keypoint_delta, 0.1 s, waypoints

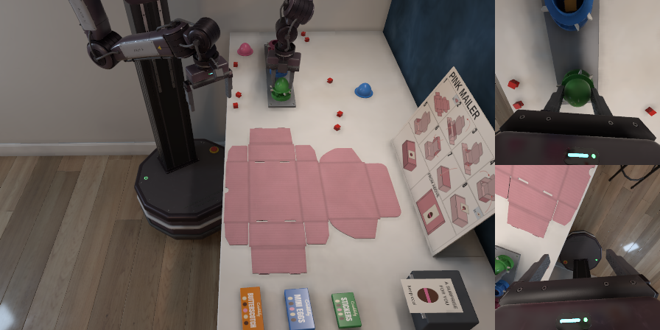R -114 713 879, 0 100 0, -86 0 -51, 110. L 119 837 1119, 0 100 0, 99 0 -16, 50. Base. Camera 1698, 0 75 66, 100 1 0

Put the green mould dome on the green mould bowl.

R500500500500500499500500499 L500501500511499499491499502 B500500500
